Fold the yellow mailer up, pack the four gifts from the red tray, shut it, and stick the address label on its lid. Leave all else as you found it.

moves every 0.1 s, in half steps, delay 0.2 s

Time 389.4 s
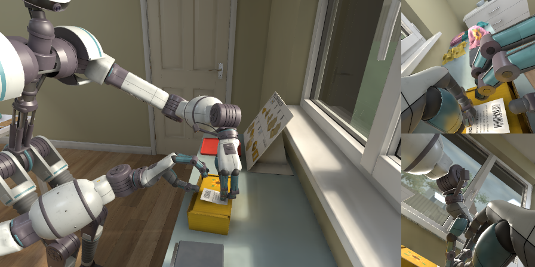C523 R500608406591537485537407494050t522523653i530594654m506594654e346631352 L520620403501600493483507598000t521446651i531436655m506439653e469589531

hold
hold
R504502501
R506504499
hold
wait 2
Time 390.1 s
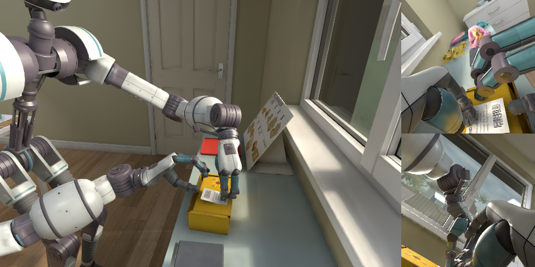C523 R500608406591538485537407494051t521523653i530594654m506594654e346631352 L520620403501600493483507598000t521446651i531436655m506439653e469589531

R475496505503500515500t500501500i500499500e490490484 L500498503
R451492509506502531500t500505500i500497500m500499500e487482469 L495482503
R451488509507502539500t500501500i500499500m500500501e503476461 L469478506
R468492507507500539500t500499500m500499500e525476464 L444484508m500504498
R481492505507500539500e541474466 L448504509
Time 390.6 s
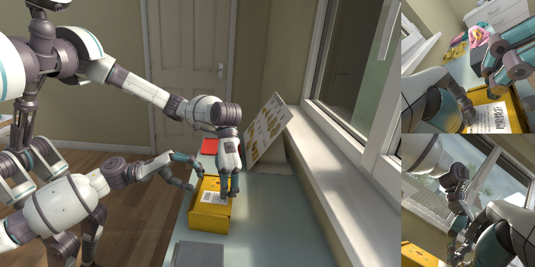C523 R495608407586550485549413491047t521525653i530592654m506594654e345629349 L520618403501600493483507598000t521446651i531436655m506439653e469588532

R485494503507500539500i500501500 L469520506
R486494501505500541500 L487532503
R485496503507500539500 L494532501
R489496504505500525500 L500520500
R496500502503500513500 L500514500
